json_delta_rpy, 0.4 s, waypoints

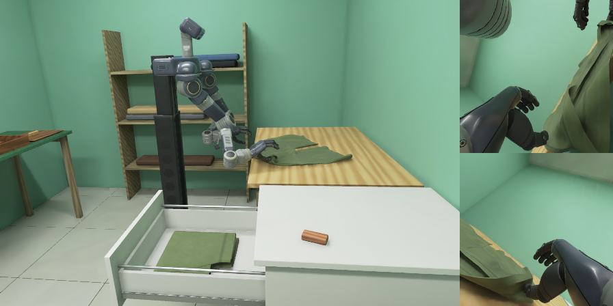R 491 -219 263, 77 40 -50, 42 27 86, 52, tips 15 13 124, 21 80 125, 4 80 125, -12 81 122, -27 83 109. L 342 73 261, 77 39 -50, -60 20 -77, 52, tips 15 -13 124, 21 -81 125, 4 -80 125, -12 -81 122, -28 -83 109. Base. Camera 478 -1735 747, -13 94 -30, 99 12 -4

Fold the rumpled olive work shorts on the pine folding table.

{"right": {"position": {"x": -33.8, "y": -16.8, "z": 1.0}, "rotation": {"roll": -2.3, "pitch": 4.7, "yaw": -0.1}, "thumb": {"thumb_x": 0.0, "thumb_y": 0.1, "thumb_z": 0.0}, "index": {"index_x": 0.0, "index_y": 0.1, "index_z": 0.4}, "middle": {"middle_x": 0.0, "middle_y": -0.1, "middle_z": 0.0}, "ring": {"ring_x": 0.0, "ring_y": 0.1, "ring_z": 0.0}, "little": {"little_x": 0.1, "little_y": 0.2, "little_z": 0.0}}, "left": {"position": {"x": 9.5, "y": 4.1, "z": 28.3}, "rotation": {"roll": -5.2, "pitch": 10.1, "yaw": -0.4}, "grip": 0.54, "thumb": {"thumb_x": 0.1, "thumb_y": 0.5, "thumb_z": 0.1}, "index": {"index_x": 0.1, "index_y": -0.3, "index_z": -0.2}, "middle": {"middle_x": 0.0, "middle_y": -0.2, "middle_z": 0.0}, "ring": {"ring_x": -0.3, "ring_y": 0.1, "ring_z": -0.5}, "little": {"little_x": 0.1, "little_y": 0.7, "little_z": -0.2}}, "base": {"forward": 0.1, "left": 0.1, "turn_left": 0.0}}
